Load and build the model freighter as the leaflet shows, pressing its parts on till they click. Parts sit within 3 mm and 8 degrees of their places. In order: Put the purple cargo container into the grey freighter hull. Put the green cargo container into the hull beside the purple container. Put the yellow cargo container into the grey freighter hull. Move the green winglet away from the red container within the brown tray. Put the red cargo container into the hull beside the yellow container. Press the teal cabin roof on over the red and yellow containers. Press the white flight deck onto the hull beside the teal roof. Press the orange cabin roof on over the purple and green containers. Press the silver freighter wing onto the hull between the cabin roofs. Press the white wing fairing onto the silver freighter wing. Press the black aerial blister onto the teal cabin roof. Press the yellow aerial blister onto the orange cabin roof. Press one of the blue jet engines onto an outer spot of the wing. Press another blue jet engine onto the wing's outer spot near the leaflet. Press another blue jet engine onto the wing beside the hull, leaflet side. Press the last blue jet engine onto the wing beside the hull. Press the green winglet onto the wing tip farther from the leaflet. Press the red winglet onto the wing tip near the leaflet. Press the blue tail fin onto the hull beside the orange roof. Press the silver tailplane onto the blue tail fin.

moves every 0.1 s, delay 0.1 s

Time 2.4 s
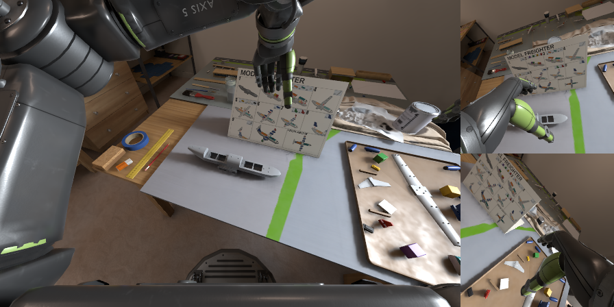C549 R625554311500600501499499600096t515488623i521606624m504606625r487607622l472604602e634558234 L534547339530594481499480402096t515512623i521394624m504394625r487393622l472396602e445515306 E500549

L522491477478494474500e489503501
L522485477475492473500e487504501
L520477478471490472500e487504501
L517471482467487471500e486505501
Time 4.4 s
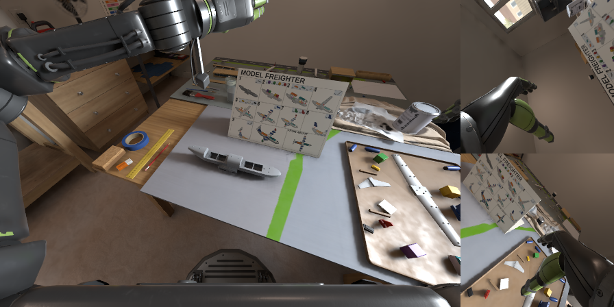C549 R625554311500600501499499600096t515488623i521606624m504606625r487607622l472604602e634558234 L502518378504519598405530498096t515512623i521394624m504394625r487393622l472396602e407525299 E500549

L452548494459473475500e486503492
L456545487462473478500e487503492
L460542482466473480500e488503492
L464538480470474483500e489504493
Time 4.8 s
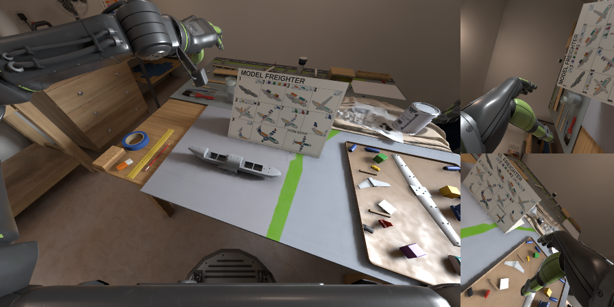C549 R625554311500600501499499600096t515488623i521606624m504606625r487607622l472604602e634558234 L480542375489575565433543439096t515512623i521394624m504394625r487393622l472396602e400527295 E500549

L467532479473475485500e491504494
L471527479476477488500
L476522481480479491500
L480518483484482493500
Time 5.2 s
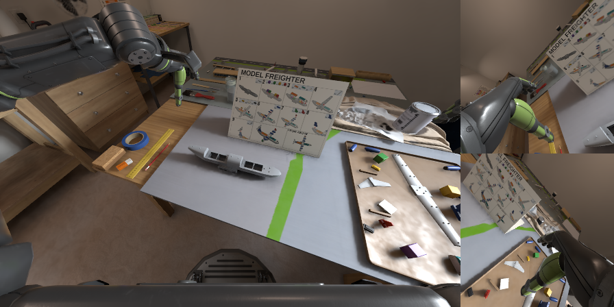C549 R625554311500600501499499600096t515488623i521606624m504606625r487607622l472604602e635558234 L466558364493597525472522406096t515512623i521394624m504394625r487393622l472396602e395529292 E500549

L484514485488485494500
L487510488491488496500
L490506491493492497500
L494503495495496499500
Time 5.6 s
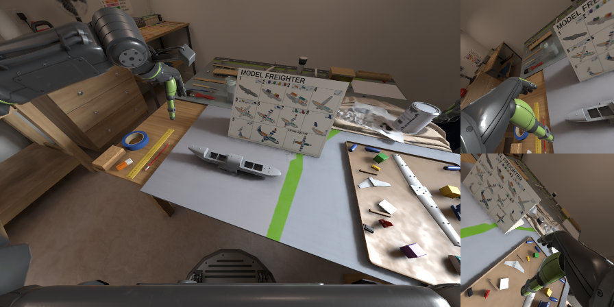C549 R625554311500600501499499600096t515488623i521606624m504606625r487607622l472604602e635558234 L459565357499600504497504400096t515512623i521394624m504394625r487393622l472396602e393530290 E500549

L497501498498498500500
hold
hold
hold
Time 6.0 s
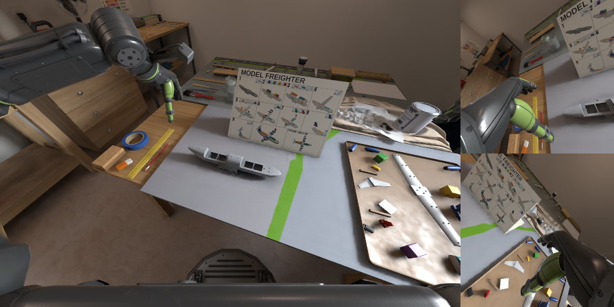C549 R625554311500600501499499600096t515488623i521606624m504606625r487607622l472604602e635558234 L458566355500600500501500400096t515512623i521394624m504394625r487393622l472396602e392531290 E500549

hold
hold
L498498499
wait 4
Ri501500500r500495501
Rm501500500r500472499l501485506
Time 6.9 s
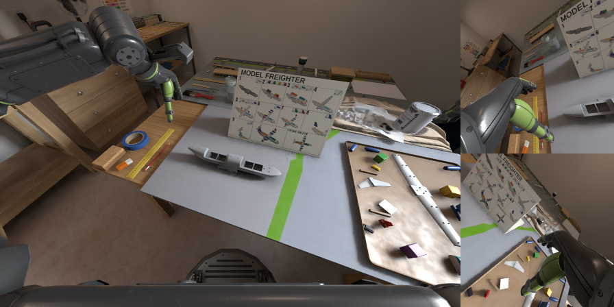C549 R625554311500600501499499600096t515488623i521606624m504606625r487607622l472604602e635558234 L457566355500600500501500400096t515512623i521394624m504394625r487393622l472396602e392530290 E500549

Ri502500500m502500500r501440477l505454502
Rm502500500r502443452l507438477
Rr506470449l506455454
Rr502494471l504484459
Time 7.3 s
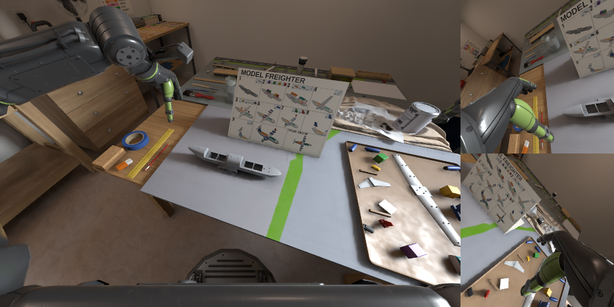C549 R625554311500600501499499600096t515488623i523605624m506606625r490541586l477544592e635558234 L457566355500600500501500400096t515512623i521394624m504394625r487393622l472396602e392530290 E500549

Rr500500490
Rr500500497l501500495
Rl501501498
Li501500500r500505501
Lm501500500r500528499l501515506
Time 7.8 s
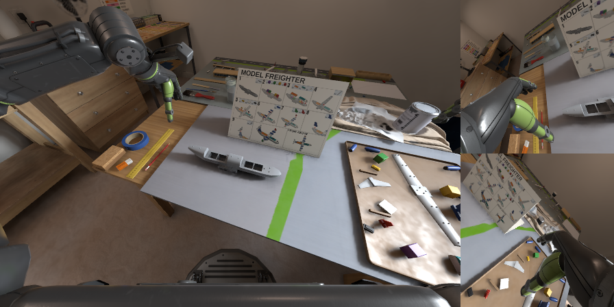C549 R625554311500600501499499600096t515488623i523606624m506606625r490540567l479538561e635558234 L457566355500600500501500400096t515512623i521394624m504394625r487393622l472396602e392530290 E500549

Li502500500m502500500r501560477l505546502
Lr502557452l507562477
Lr505531449l506545454
Lr502506470l504516459
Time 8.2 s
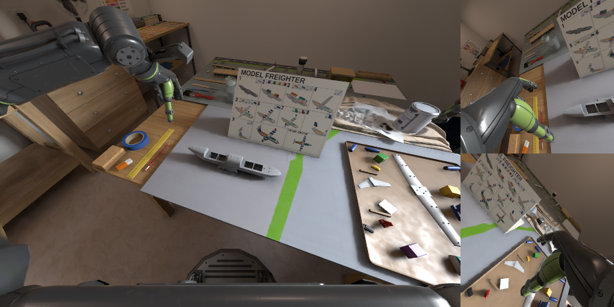C549 R625554311500600501499499600096t515488623i523606624m506606625r490540566l479539560e635558234 L457566355500600500501500400096t515512623i523395624m506394625r489454597l475445602e392530290 E500549

Lr500500490l501500482
Ll500498495
L502502499500501500500t500491501i500512501m500509500r500500499l500499497
L510507497500502500500t500488501i500515501m500512500
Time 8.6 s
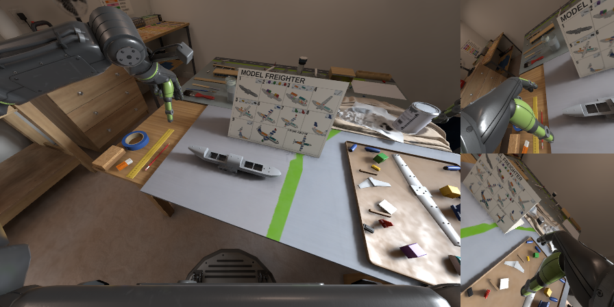C549 R625554311500600501499499600096t515488623i523606624m506606625r490540566l479539560e635558234 L457566355500600500501500400096t515512623i523394624m506394625r490460567l479461562e392530290 E500549

L521515495500504500500t500486501i501513500m500512500
L534523492500507499500t500488500i501504500m500512500
L543529490500509499500t500495500i500505500m500505500e519507518
L548533489500510500500t500495500m500505500e525507521
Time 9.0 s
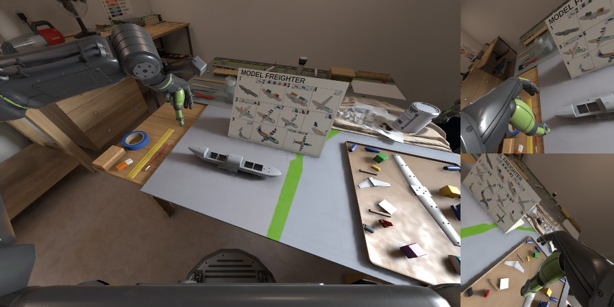C549 R625554311500600501499499600096t515488623i523606624m506606625r490540566l479539560e635558234 L467572353500600500495500400072t515496624i524410625m506409625r490460567l478461560e396532294 E500549

L551535488500510500500t500494500r500500499e530510523
L552535487500510500500t500498500e533514523
L550534488500510499500t500493500i500505500m500504500e535515521
R498498499 L546532489500510499500t500501500i500501500m501501500
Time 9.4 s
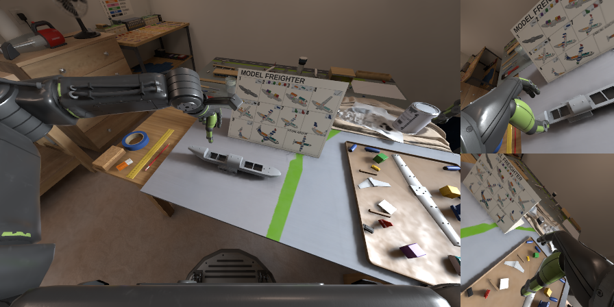C549 R625554311500600501499499600096t515488623i523606624m506606625r490540566l479539560e634558234 L489588348499600500479499402061t515490624i524414625m506414625r490460566l478461559e409537304 E500549

L536529491501508499500t500502500
L520525494m500499500
L506518497500501500500i500499500
L499509499
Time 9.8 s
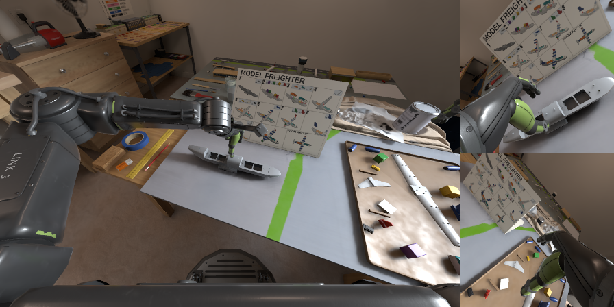C549 R625554311500600501499499600096t515488623i523606624m506606625r490540566l479539560e634558234 L505601345500600500469500405061t515491624i524415625m507415625r490460566l478461559e420544310 E500549

hold
hold
hold
hold
L499508499
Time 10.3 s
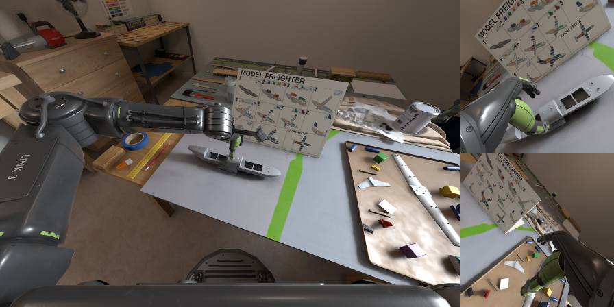C549 R625554311500600501499499600096t515488623i523606624m506606625r490540566l479539560e634558234 L505604345500600500468500405061t515491624i524415625m506415625r490460566l478461559e420546310 E500549

L498518499
L498523499e501512501
L498522499e502510501
L499519499e502509502
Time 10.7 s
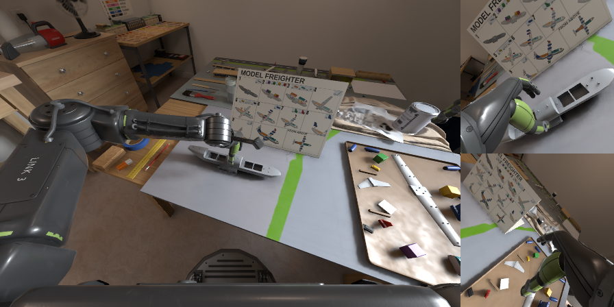C549 R625554311500600501499499600096t515488623i523606624m506606625r490540566l479539560e634558234 L505612345500600500469500405061t515491624i524415625m506415625r490460566l478461559e421549311 E500549

L499515499
L499507499
L499502499
hold
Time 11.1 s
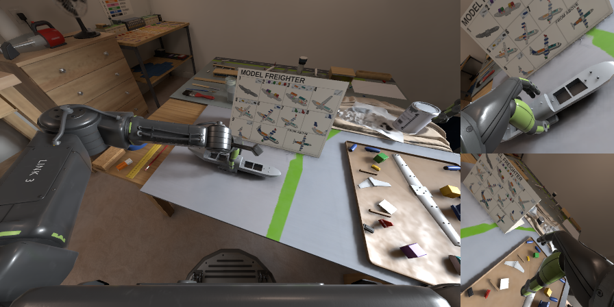C549 R625554311500600501499499600096t515488623i523606624m506606625r490540566l479539560e634558234 L505617345500600500469500405061t515491624i524415625m506415625r490460566l478461559e421552311 E500549

Lt500495500i500505500m500505500
hold
Lt500495500i500505500m500505500
Lt500496500i500505500m500505500
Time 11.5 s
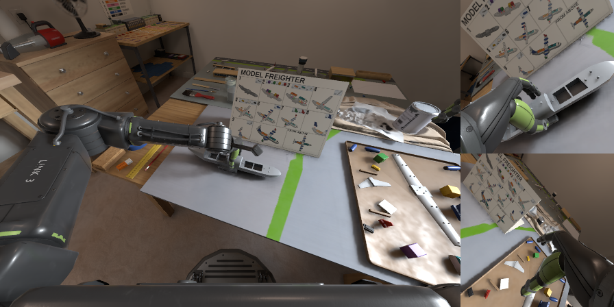C549 R625554311500600501499499600096t515488623i523606624m506606625r490540566l479539560e634558234 L505617344500600500469500405053t515487624i524419625m506419625r490460566l478461559e421552311 E500549

Lt500496500i500505500m500505500
Lt500496500i500505500m500505500
Lt500496500i500505500m500505500
Lt500501500i500501500m500502500
Lt500493499i500503499m500503499l501500499
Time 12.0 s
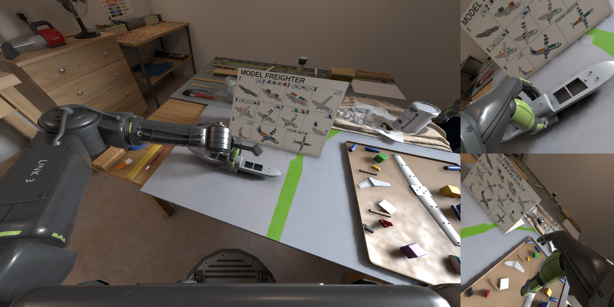C549 R625554311500600501499499600096t515488623i523606624m506606625r490540566l479539560e634558234 L505617345500600500469500405044t515484625i524425626m506425626r490460566l478461559e421552311 E500549

Lt501484497i499507499m500507498r500500497l501500498
Lt501477495i499510498m500510497l501500497
L499496497i499510498r500500497
L497494494t502478496i499512498m500512497r500500497l500500498
L496494489r500500497l500500498
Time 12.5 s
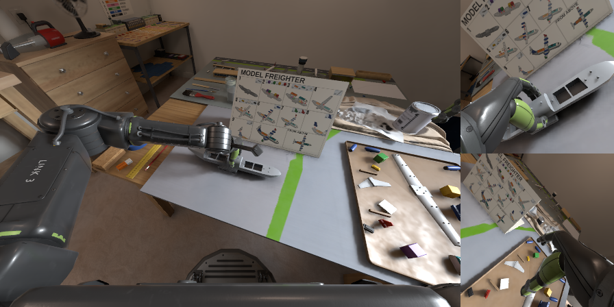C549 R625554311500600501499499600096t515488623i523606624m506606625r490540566l479539560e634558234 L505617344500600500469500405041t515482624i524426625m506426625r490460563l479460557e421552311 E500549

L495497486t502478495r500500497l500500498
L496500489
L497501493r500499497l500499498
hold
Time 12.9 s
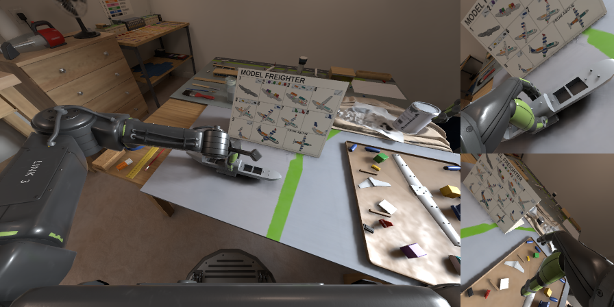C549 R625554311500600501499499600096t515488623i523606624m506606625r490540566l479539560e634558234 L503616339500600500468500405040t515482624i524426625m507426626r491460559l479460554e419552310 E500549

L499499499
Lt502478495r499499499l500499498
L499500499t502483496i499509498m499509497l500499499
Lt500494499i500503499m500503499r500499500l500500501
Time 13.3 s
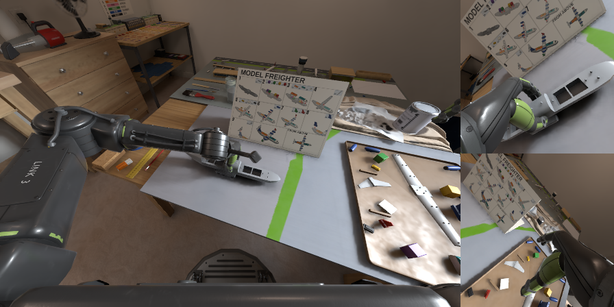C549 R625554311500600501499499600096t515488623i523606624m506606625r490540566l479539560e634558234 L503617339500600500469500405040t515482624i524426625m507426626r490459557l478459552e419553310 E500549

L499499499t500501500i500499500m500499500r501501501l500501501
Lt500503500i500497500m500497500
Lt500505500i500495500m500495500
Lt500507500i500492500m500492500r499500503l501501502
Lt500504500i500495500m500494500r499500504l501502503
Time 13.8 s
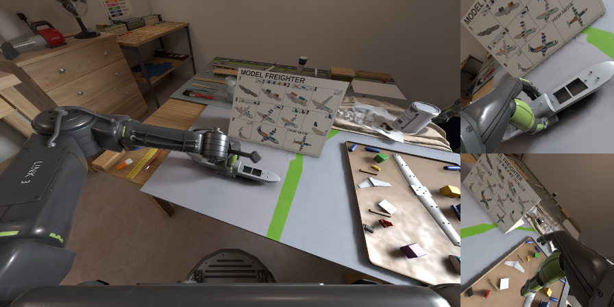C549 R625554311500600501499499600096t515488623i523606624m506606625r490540566l479539560e634558234 L503617339500600500469500405048t515485624i524423625m506423626r491460558l478460553e419553310 E500549

Lm500498500r500501504l501501505
Lr500500502l500500504
Lr500500502
Lt500499500r500500502l500500502
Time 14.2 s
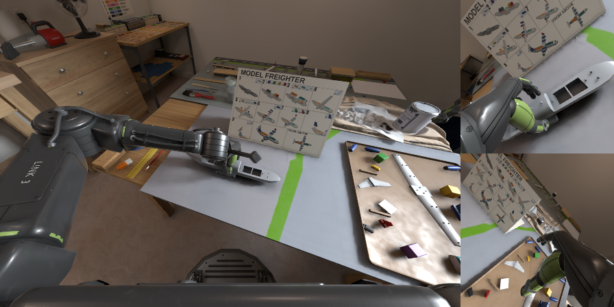C549 R625554311500600501499499600096t515488623i523606624m506606625r490540566l479539560e634558234 L503617339500600500469500405057t515489624i524418625m506418626r490460562l479461557e419553310 E500549

Lr500500502
Lr500500502
L499497500
L499489500
L499478500
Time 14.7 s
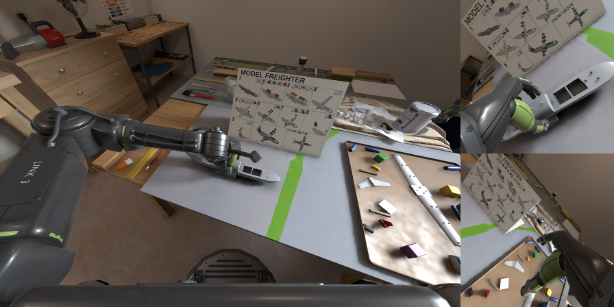C549 R625554311500600501499499600096t515488623i523606624m506606625r490540566l479539560e634558234 L503616339500600500469500405056t515489624i524418625m506418626r490460565l479461559e419553310 E500549

L499466499e499479499
L499460499e498473498
L500465499
L500475499
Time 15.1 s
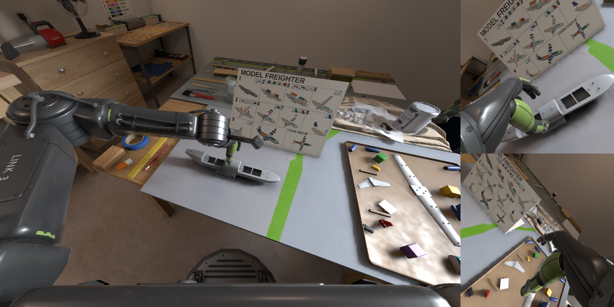C549 R625554311500600501499499600096t515488623i523606624m506606625r490540566l479539560e634558234 L503602339500600500469500405056t515489624i524418625m506418626r490460565l479461559e418545309 E500549

L499486500
L499495500
hold
hold
hold
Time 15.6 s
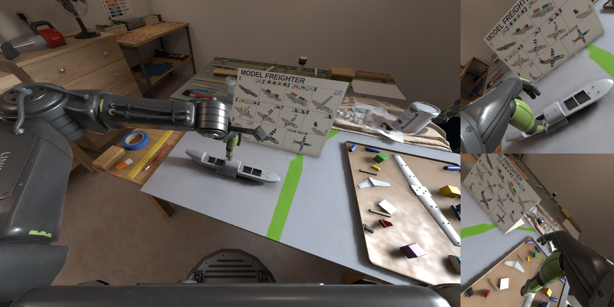C549 R625554311500600501499499600096t515488623i523606624m506606625r490540566l479539560e634558234 L503597339500600500469500405056t515489624i524418625m506418626r490460565l479461559e417541309 E500549

R499500500
R497502500500499500500
R495505501
R493509502499498500500e499507502
R490513503499496500500e499510503
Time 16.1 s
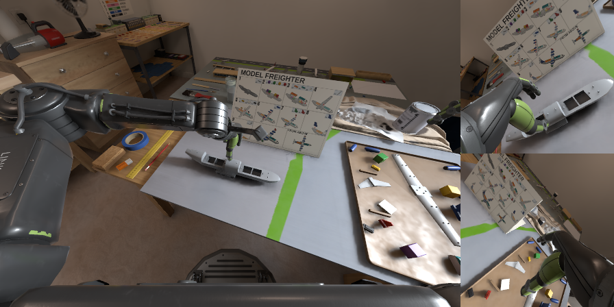C549 R624556312500600500498500600096t515488623i523606624m506606625r490540566l479539560e634558234 L503597339500600500469500405056t515489624i524418625m506418626r490460565l479461559e418541309 E500549

R486515505500495500500e499509501
R483518505499495500500e499512502
R480518506499494500500e498514506
R477519508500492501500e497516509
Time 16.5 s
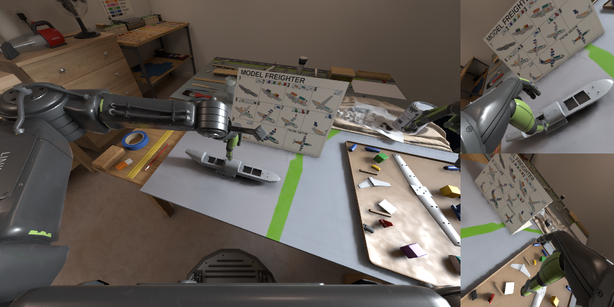C549 R618564314500600499491501600096t515488623i523606624m506606625r490540566l479539560e634562235 L503597339500600500468500405056t515489624i524418625m506418626r490460565l479461559e418541309 E500549

R473519508500491501500e497514509
R470520508500490501500e497513509
R468517508500489501500e497514511
R467515507501489500500e496514513
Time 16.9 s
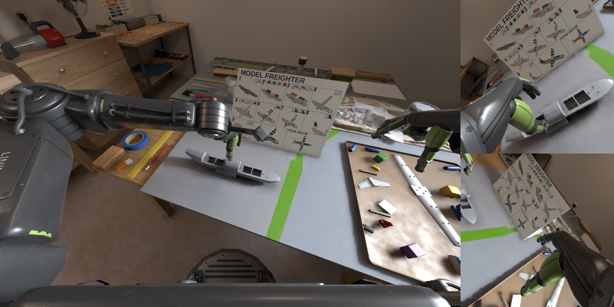C549 R606573318499600498476502597096t515488623i523606624m506606625r490540566l479539560e633568238 L503597339500600500469500405056t515489624i524418625m506418626r490460565l479461559e418541309 E500549

R466513506501489500500e496513514
R467511505501490501500e496511513
R470509504501490500500e496509513
R473507502501491500500e496508512
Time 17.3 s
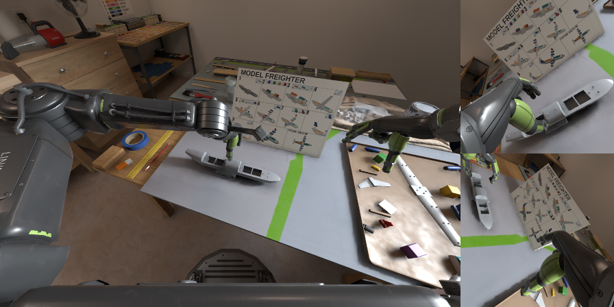C549 R592579321500600499461501592096t515488623i523606624m506606625r490540566l479539560e631573244 L503597339500600500469500405056t515489624i524418625m506418626r490460565l479461559e418541309 E500549

R478505501501493500500e497507509
R484503501501495500500e497505508
R489501500501497500500
hold
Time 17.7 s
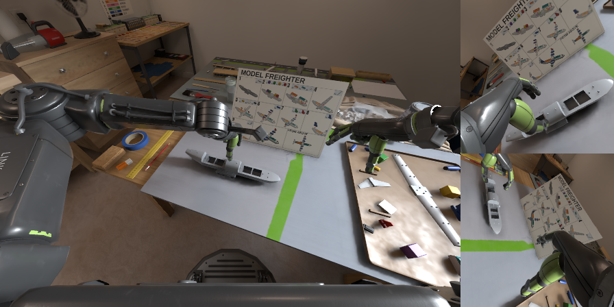C549 R583581321500600500452500588096t515488623i523606624m506606625r490540566l479539560e630575249 L503597339500600500469500405056t515489624i524418625m506418626r490460565l479461559e418541309 E500549

L499499499
hold
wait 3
R498498499
R498497498
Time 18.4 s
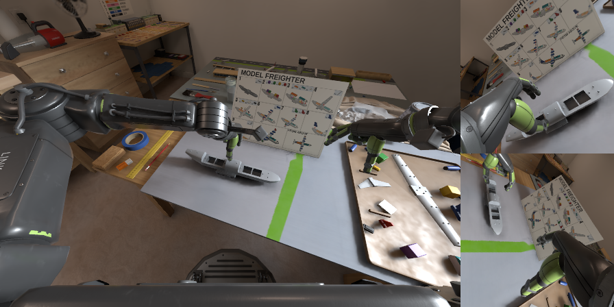C549 R583582321500600500452500588096t515488623i523606624m506606625r490540566l479539560e630576249 L503597339500600500468500405056t515489624i524418625m506418626r490460565l479461559e418541309 E500549

hold
hold
R497500500t500501500i500499500m500499500 L498499499t500499500i500501500m500502500
R489502503t500512501i500485501m500488500 L492499499t500495500i500505500m500506500
